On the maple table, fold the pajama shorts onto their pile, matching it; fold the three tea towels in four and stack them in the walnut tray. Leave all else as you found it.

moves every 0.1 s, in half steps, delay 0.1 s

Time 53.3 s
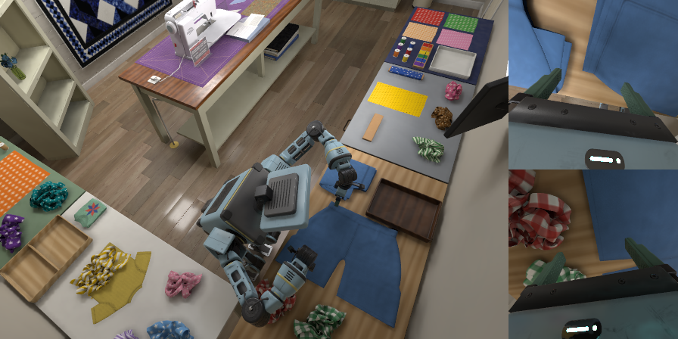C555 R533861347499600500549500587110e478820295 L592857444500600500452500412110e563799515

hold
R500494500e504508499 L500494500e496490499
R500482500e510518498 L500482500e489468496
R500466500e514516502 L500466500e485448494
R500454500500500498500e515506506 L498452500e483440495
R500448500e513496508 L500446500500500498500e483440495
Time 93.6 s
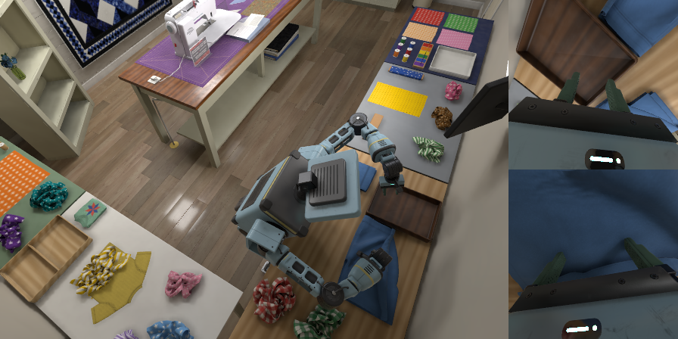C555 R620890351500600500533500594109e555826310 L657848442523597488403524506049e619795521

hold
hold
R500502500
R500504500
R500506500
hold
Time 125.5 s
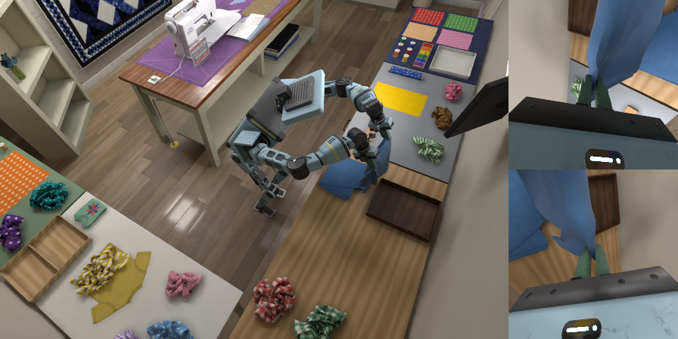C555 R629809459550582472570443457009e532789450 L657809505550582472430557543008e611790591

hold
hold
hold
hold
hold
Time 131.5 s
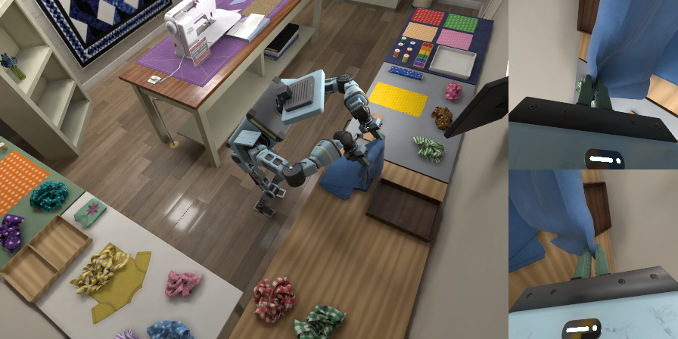C555 R624815466564568465558427463009e526792442 L652815511564569465442573537008e615794606

R494422501497500492500 L496422501497500492500e487464496
R494422501495500493500 L496422501495500493500e486460498
R494424499495502493500 L494422501495500493500
R496426501497502492500 L494424501495500493500
R496430501497500494500 L496430501497500492500
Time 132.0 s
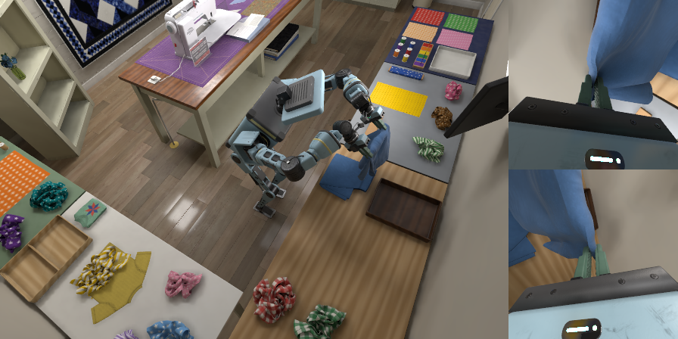C555 R623792466568562462552422466009e524782446 L651793512568563462447578534008e611784605

R494436501497500494500 L496434501497500492500
R494446501497500494500 L494444501497500492500
R496454501497500494500 L496454501497500494500
R498468500497500496500 L498466500497500496500
R498478500 L498478500
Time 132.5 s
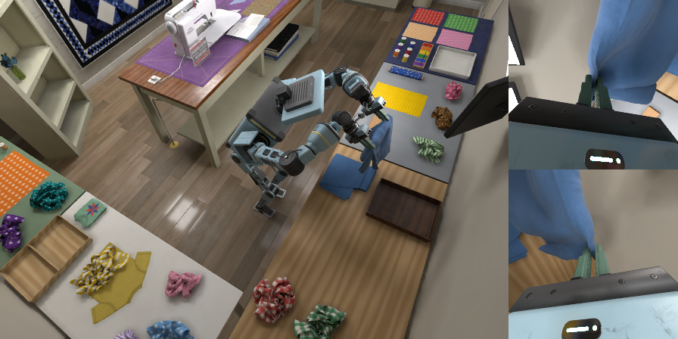C555 R622778466571558461549419468009e523777448 L650779512571558461451581532008e609779604

L498490500
R500496500 L500496500500500498500
R500500500
hold
hold
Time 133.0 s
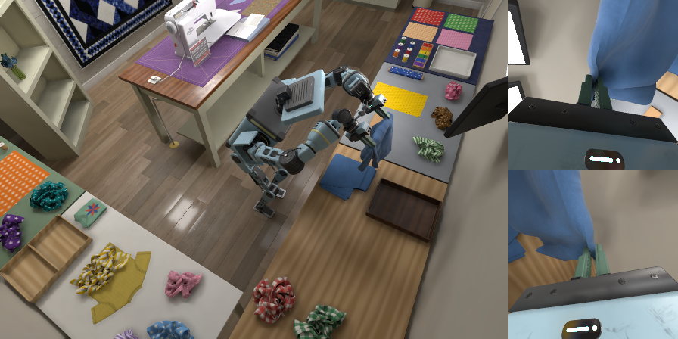C555 R622775466571558460548418468009e523776449 L650776512572557460452582532008e608778603

hold
hold
hold
hold
hold
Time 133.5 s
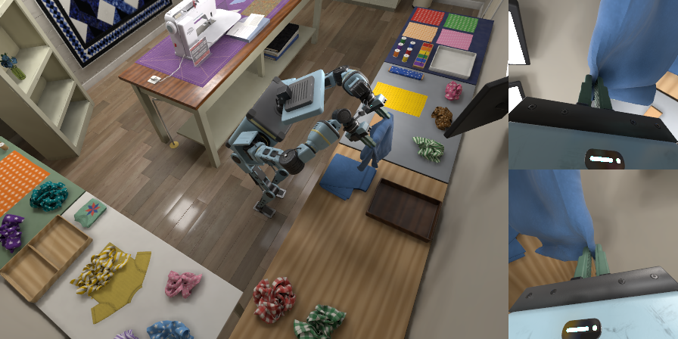C555 R622775466571558460548418468009e523776449 L650776512572557460452582532008e608778603

hold
hold
hold
hold
hold
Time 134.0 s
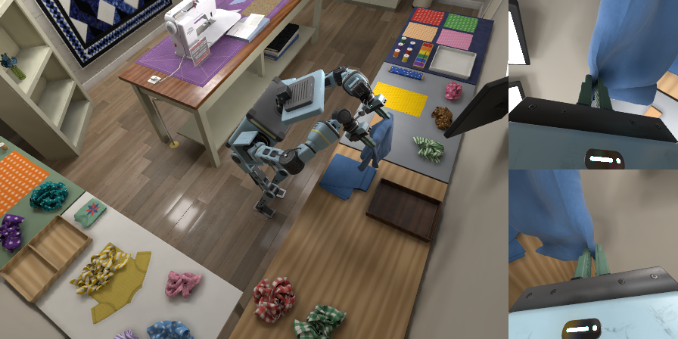C555 R622775466571558460548418468009e523776449 L650776512572557460452582532008e608778603

hold
B500499500
B501497500
B502493500
B504489500
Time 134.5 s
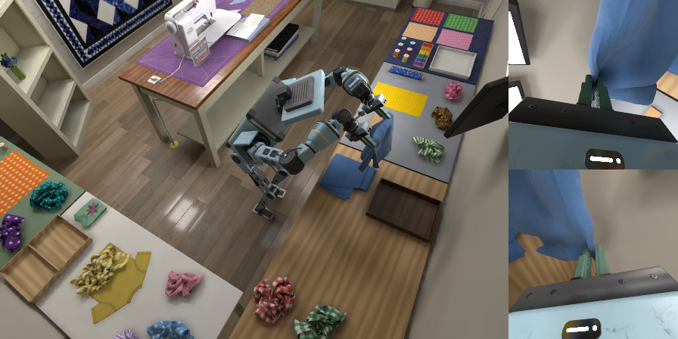C555 R621775466571558460548418468009e523776448 L649776511572557460452582532008e608778602

B505486500
B505484500
B506481500
L498498500 B507477500
B508474499
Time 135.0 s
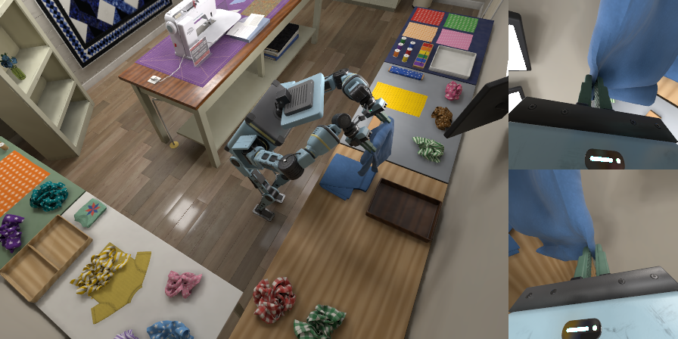C555 R620775457571558460548418468009e521776438 L648776502572557460452582532008e606778592

B509472499
B510470500
B511468500
B511466500
B511465499
